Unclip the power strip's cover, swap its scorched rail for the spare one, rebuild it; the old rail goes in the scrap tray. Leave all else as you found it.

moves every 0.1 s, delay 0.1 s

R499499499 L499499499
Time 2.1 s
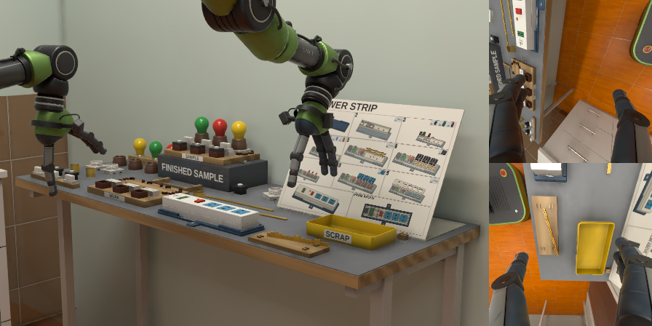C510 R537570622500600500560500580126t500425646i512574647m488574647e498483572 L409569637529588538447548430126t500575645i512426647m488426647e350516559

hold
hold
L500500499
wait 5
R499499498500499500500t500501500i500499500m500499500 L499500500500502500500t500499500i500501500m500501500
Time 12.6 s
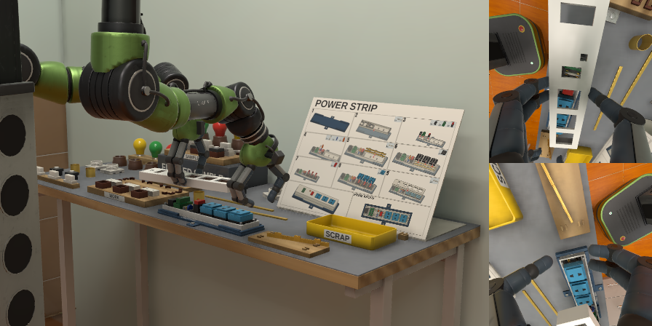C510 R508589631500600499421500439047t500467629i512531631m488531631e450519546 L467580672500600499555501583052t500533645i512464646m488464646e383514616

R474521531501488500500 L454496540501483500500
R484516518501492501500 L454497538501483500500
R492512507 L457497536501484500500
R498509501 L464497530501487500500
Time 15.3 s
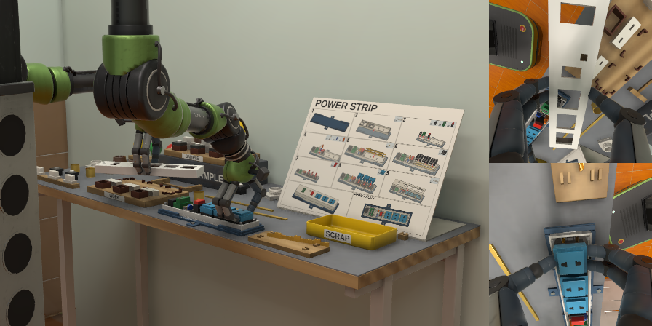C510 R499599642500600500430500428037t500473629i512527631m488527631e454520553 L442579694500600499525501597052t500533645i512464646m488464646e374516619

R499495499
R499492499
R500490499
R501489499500501500500
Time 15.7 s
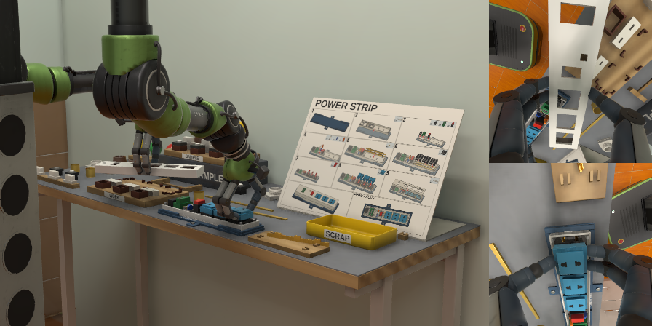C510 R499598642500600500430500428036t500473629i512527630m488527630e454520552 L442579694500600499525501597052t500533645i512464646m488464646e374516619

R510490499500505500500
R520493499500511500500
R533497499500518500500
R543499499500523500500
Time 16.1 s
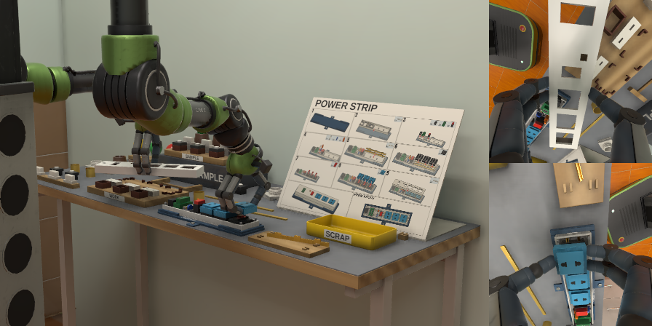C510 R502595641500600500426500432036t500473629i512527630m488527630e454520553 L442579694500600499525501597052t500533645i512464646m488464646e374516619

R549502498500526499500
R550506498500526499500
R543515498500523499500
R534522499500518499500
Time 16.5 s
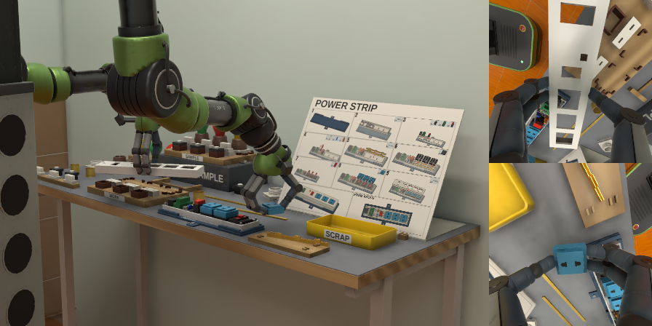C510 R519596641499600500410500457036t500473629i512527630m488527630e459519562 L442579694500600499525501597052t500533645i512464646m488464646e374516619

R519522499500511499500
R508516499
R501510499
R499506499
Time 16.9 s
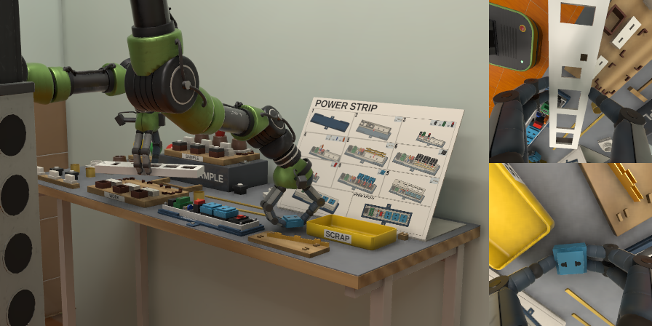C510 R528603641500600500404500473036t500473629i512527630m488527630e465518569 L442579694500600499525501597052t500533645i512464646m488464646e374516618

R499503499
hold
hold
hold
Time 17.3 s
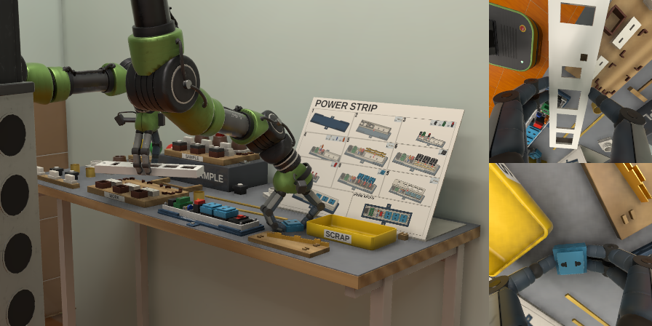C510 R528605641500600500404500473036t500473629i512527630m488527630e465518570 L442579694500600499525501597052t500533645i512464646m488464646e374516618

R499499500t500503499i500497499m500497499
Rt500501500i500499500m500499500
Rt500498500i500502500m500502500
Rt500497500i500503500m500503500
Rt500496500i500504500m500504500
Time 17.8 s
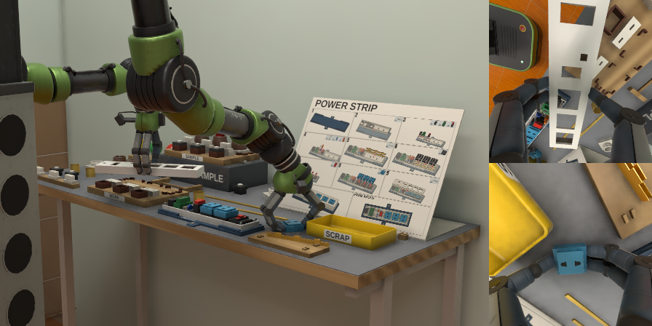C510 R528605641500600500404500473039t500472630i512528631m488528631e465518570 L442579694500600499525501597052t500533645i512464646m488464646e374516618

hold
Rt500497500
hold
R499497499
R499495499
R499490499
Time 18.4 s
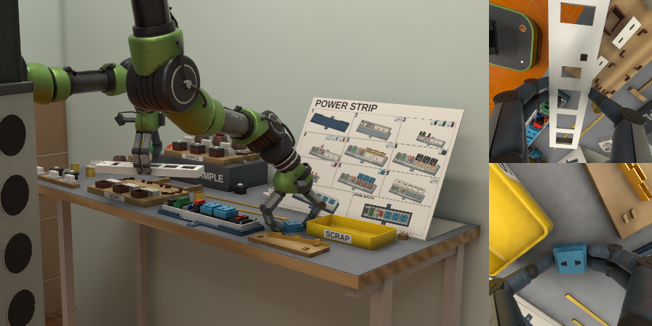C510 R528605641500600500404500473047t500467629i512531631m488531631e465518570 L442579694500600499525501597052t500533645i512464646m488464646e374516618

R499485499
R494481499500497500500
R484480500500492500500
R471483500499486500500
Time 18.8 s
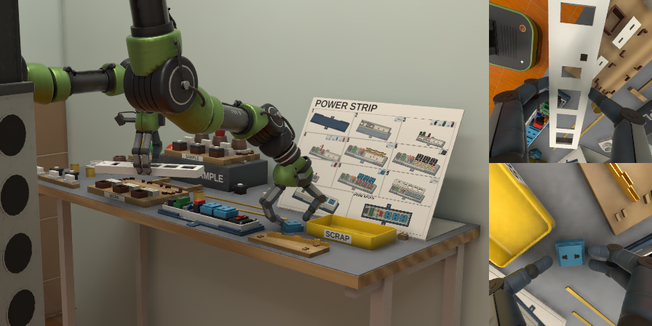C510 R528601641500600501404501472047t500467629i512531631m488531631e464518568 L442579694500600499525501597052t500533645i512464646m488464646e374516618

R460486500500480500500 L499499499
R452491500500476500500
R448495500500473500500
R452498500500475500500
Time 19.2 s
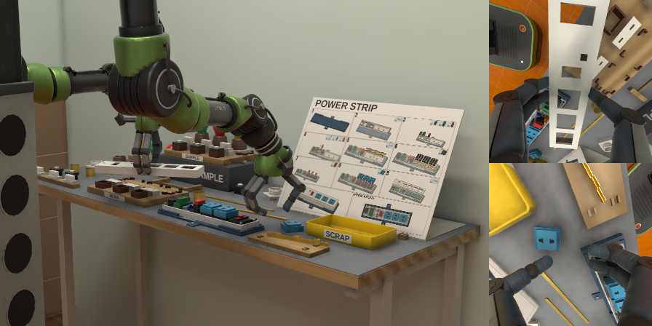C510 R515596641501600500412501452047t500467629i512531631m488531631e458520560 L442579694500600499525501597052t500533645i512464646m488464646e374516618

R459499500500479501500
R472501500500486501500
R485504500
R494505500
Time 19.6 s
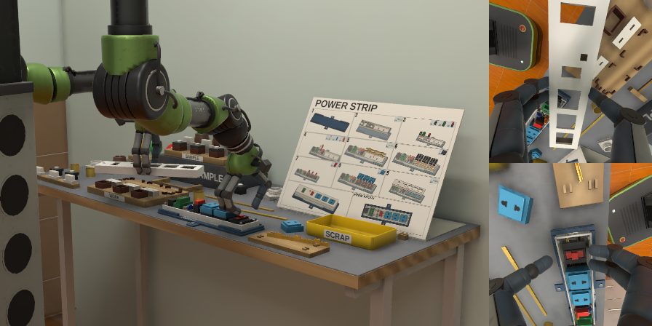C510 R500595641501600500428500430047t500467629i512531631m488531631e454520552 L442579694500600499525501597052t500533645i512464646m488464646e374516619

R498504499500499501500
hold
hold
R500499499
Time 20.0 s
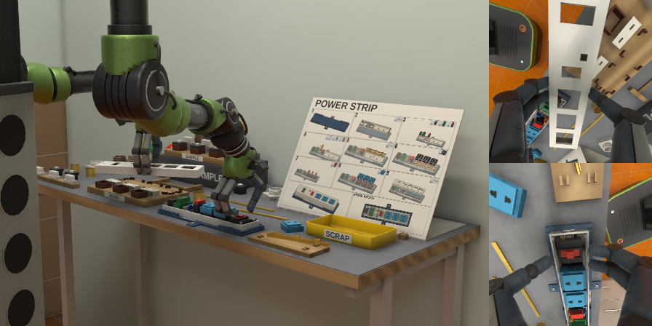C510 R499597641500600499430500428047t500467629i512531631m488531631e454520552 L442579694500600499525501597052t500533645i512464646m488464646e374516619

hold
R500500499t500508500i500492500m500492500
R499503499501500499500t500512500i500488500m500488500
R499506499t500512500i500488500m500488500
R499506499t500502499i500498499m500499499
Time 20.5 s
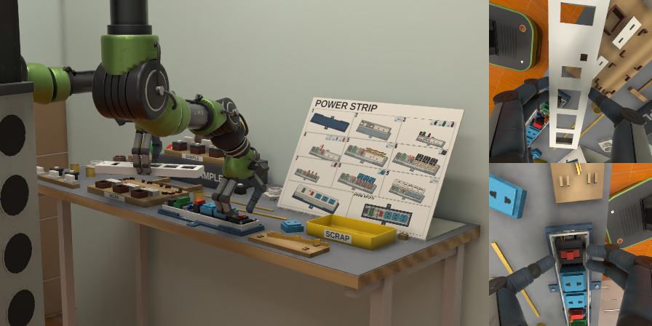C510 R499597641500600500430500428035t500473630i512526631m488526631e454520552 L442579694500600499525501597052t500533645i512464646m488464646e374516619

R499505499t500504498i500497499m500497499
Rt500501500i500499500m500499500
Rt500504500i500497500m500497500
Rt500504499i500496499m500497499 Lt500467488i500531491m500530491
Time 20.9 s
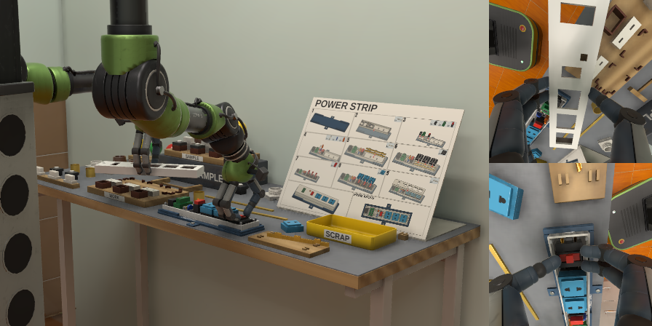C510 R499599641501600500430501428025t500479628i512521630m488521630e454520552 L442579694500600499525501597052t500533645i512464646m488464646e374516619

R500499499
Rm500496499
Rt500503499
hold
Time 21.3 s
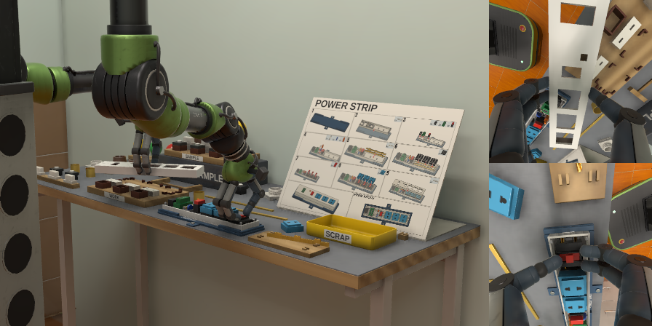C510 R499599641501600500430501428023t500480628i512521631m488521630e454520552 L442579694500600499525501597052t500533645i512464646m488464646e374516619

Rt500504498i500495498m500495498
R499500500
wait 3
R500499500
R500498499
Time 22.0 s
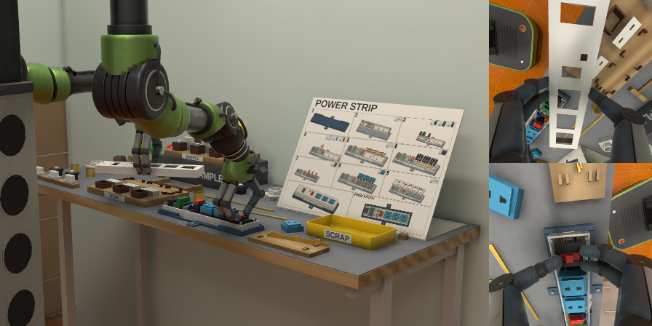C510 R499599641501600500430501428023t500480628i512521631m488521631e454520552 L442579694500600499525501597052t500533645i512464646m488464646e374516619

R500497499
R500496500
R499494500
R499490500
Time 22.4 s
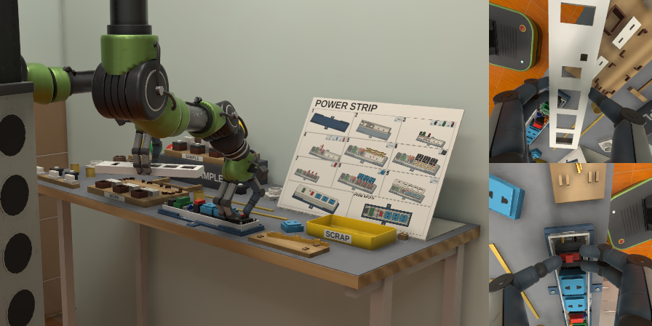C510 R499598641501600500430501428023t500480628i512521631m488521630e454520552 L442579694500600499525501597052t500533645i512464646m488464646e374516619

R499483499
R505482499500503500500
R514486498500508500500
R527492499501515499500
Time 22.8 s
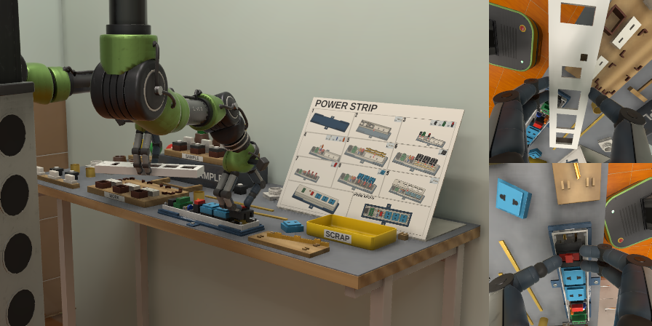C510 R500593641501600500429501430023t500480628i512520631m488520630e453519551 L442579694500600499525501597052t500533645i512464646m488464646e374516619

R539497499501521499500
R547499499501525498500
R551500498501526498500
R547501499501524497500
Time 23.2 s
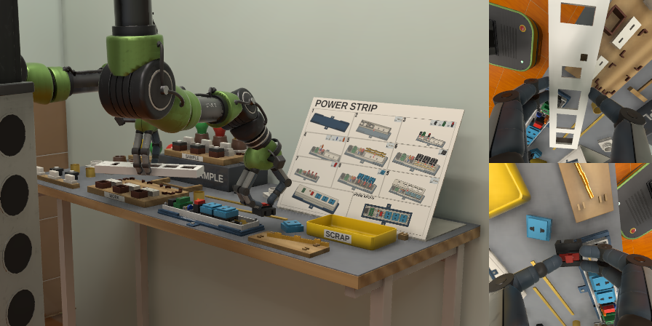C510 R514592641502600501413502450023t500480628i512520631m488520630e456520556 L442579694500600499525501597052t500533645i512464646m488464646e374516619

R539504499501521497500
R526507499500515498500
R513508499
R504507499
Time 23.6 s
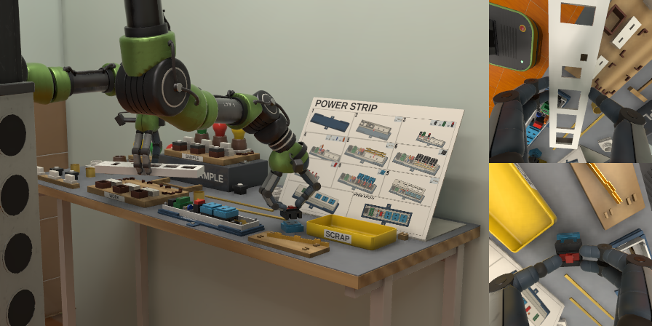C510 R527594641504600502404504472023t500480628i512520631m488520630e461519564 L442579694500600499525501597052t500533645i512464646m488464646e374516618

R500505499
R499503499
R499502499
hold
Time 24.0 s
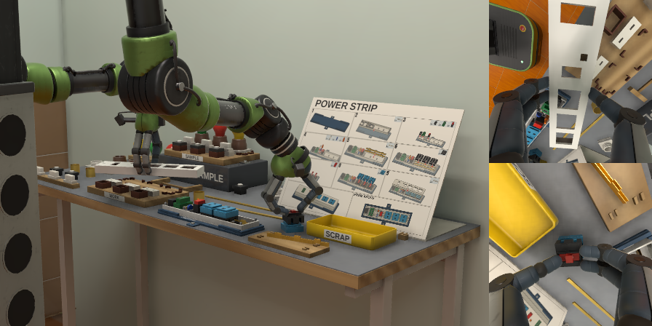C510 R528596641505600501404505473023t500480628i512520631m488520630e462519566 L442579694500600499525501597052t500533645i512464646m488464646e374516618

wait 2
Ri500497499m500497499
Rt500501500i500499500m500499500
Rt500499500i500501500m500501500
Rt500497500i500502500m500502500
Rt500496500i500504500m500504500
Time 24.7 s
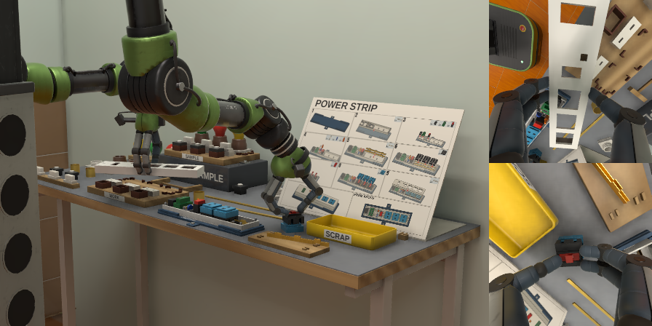C510 R528596641505600501404505473023t500480629i512520631m488520631e462519566 L442579694500600499525501597052t500533645i512464646m488464646e374516618

Rt500489501i500511500m500511500
hold
Rt500492501
hold
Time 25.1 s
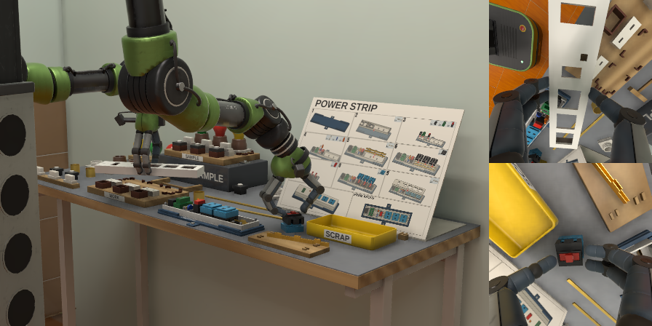C510 R528596641505600501404505473041t500471629i512529631m488529631e462519566 L442579694500600499525501597052t500533645i512464646m488464646e374516618

hold
hold
R499497500
R499494500
R499491500
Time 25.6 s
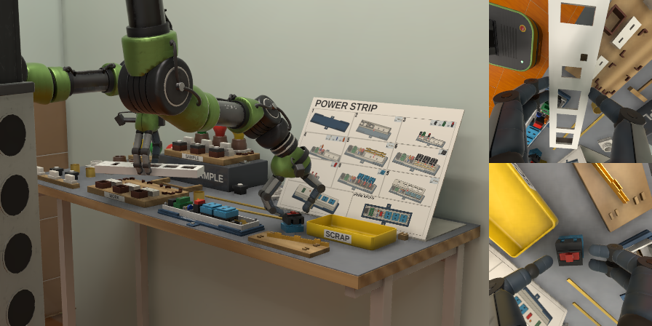C510 R528596641505600501404505473047t500467630i512532631m488532631e462519566 L442579694500600499525501597052t500533645i512464646m488464646e374516618

R497491499500499500500
R487492502500495500500
R473495505500489500500
R455497510500482501500
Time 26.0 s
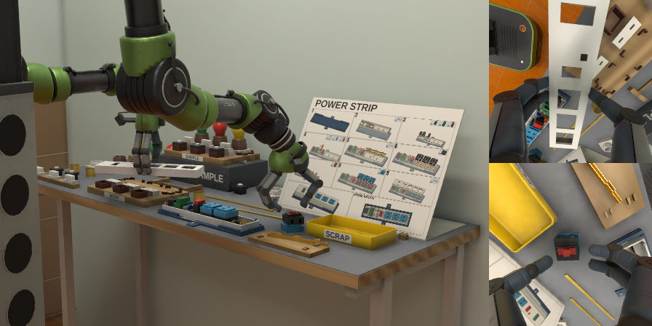C510 R526593642504600501405505470047t500467630i512532631m488532631e461519565 L442579694500600499525501597052t500533645i512464646m488464646e374516618

R443498513499477502500
R436498515499474502500
R435499514499474502500
R443501512499477502500
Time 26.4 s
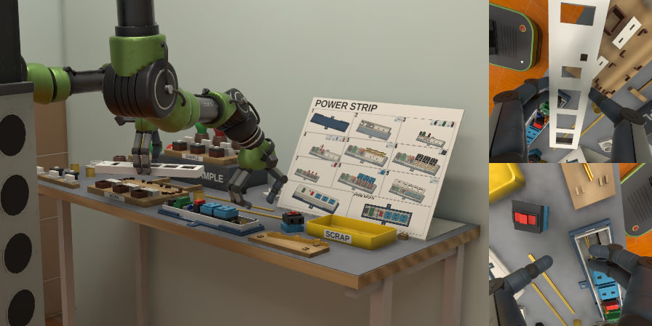C510 R506593646503600501417503444047t500467630i512532631m488532631e457520559 L442579694500600499525501597052t500533645i512464646m488464646e374516618

R455504510499482502500
R473510506500489502500
R487516502
R496515500
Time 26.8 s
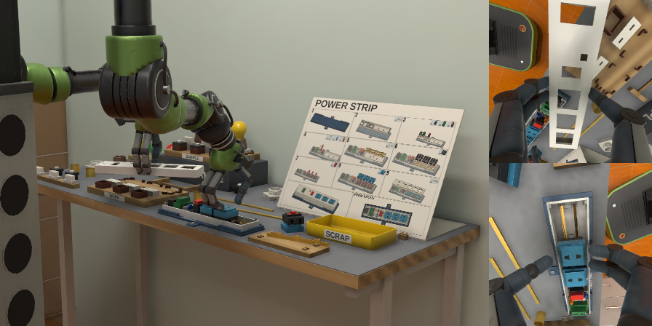C510 R491595649501600500430501429047t500467630i512532631m488532631e455520556 L442579694500600499525501597052t500533645i512464646m488464646e374516619

R499511500
hold
R500501499500500500500
hold
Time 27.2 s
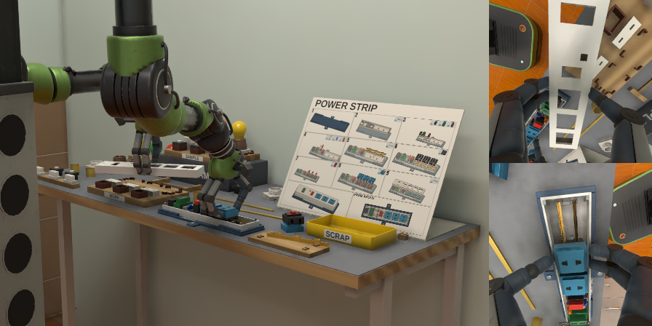C510 R491599650500600500430501428047t500467630i512532631m488532631e456520556 L442579694500600499525501597052t500533645i512464646m488464646e374516619

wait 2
Rt500508500i500492500m500492500
Rt500501500i500499500m500499500
Rt500504498i500497499m500497499
Rt500501500i500495500m500495500
Rt500501500i500495500m500495500
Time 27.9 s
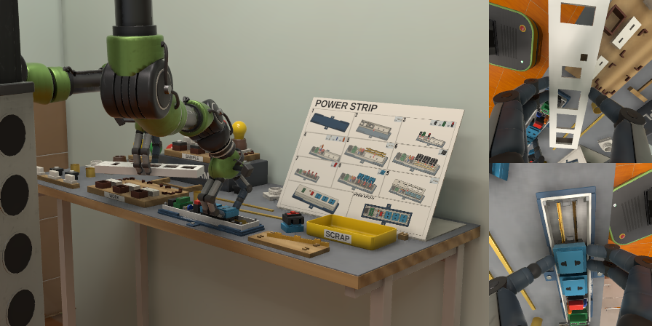C510 R491599649500600500430500428041t500471629i512529631m488529631e456520556 L442579694500600499525501597052t500533645i512464646m488464646e374516619

Ri500500501m500500501
Rt500503499i500500499m500500499
R500500500t500505498i500498499m500498499
Rt500506497i500496498m500496498
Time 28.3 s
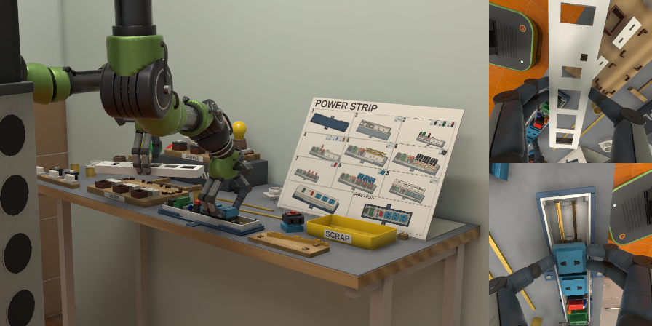C510 R491599649500600500430501428039t500472629i512527631m488527631e456520556 L442579694500600499525501597052t500533645i512464646m488464646e374516619

hold
Rt500505498i500495498m500495498
hold
R499498499
R499494499
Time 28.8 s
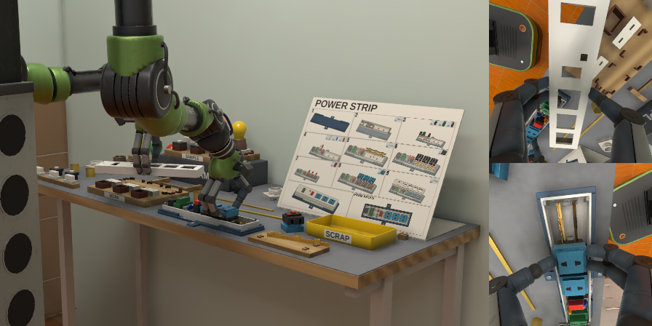C510 R491599649500600500430500428037t500473628i512527630m488527630e456520557 L442579694500600499525501597052t500533645i512464646m488464646e374516619

R499491499
R499488500
R505489500500503500500
R516493501500508500500
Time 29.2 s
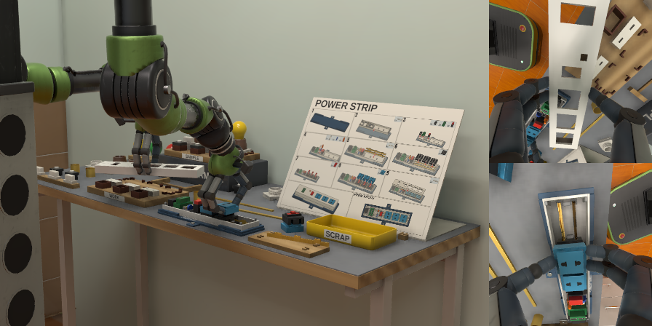C510 R491596650500600500430501428037t500473628i512527630m488527630e455520556 L442579694500600499525501597052t500533645i512464646m488464646e374516619

R531496504500514500500
R543499506500520500500
R552502507500525500500
R556508507500527500500
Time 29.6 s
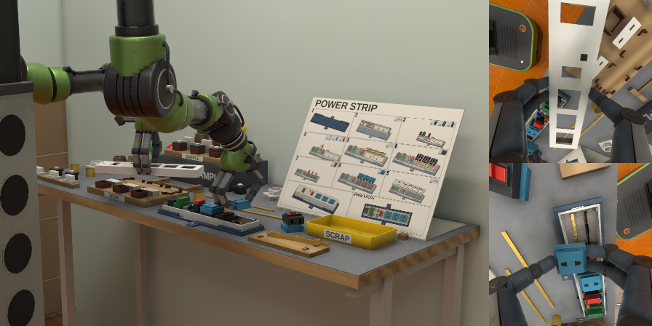C510 R500595651500600500420500440037t500473628i512527630m488527630e457519561 L442579694500600499525501597052t500533645i512464646m488464646e374516619

R552514506499525500500
R543519505500521499500
R529519503500514499500
R515515501500507499500
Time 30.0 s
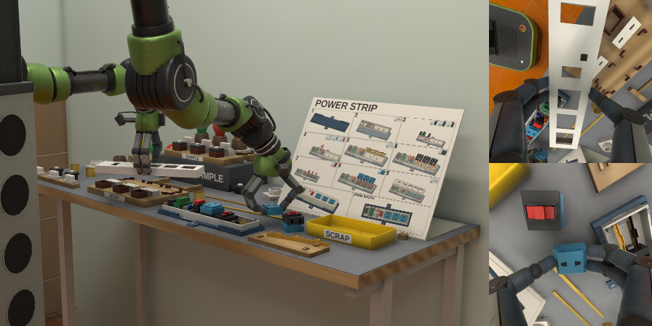C510 R519600654499600500406499467037t500473628i512527630m488527630e465517574 L442579694500600499525501597052t500533645i512464646m488464646e374516618

R505510500
R500507499
R499505499
hold
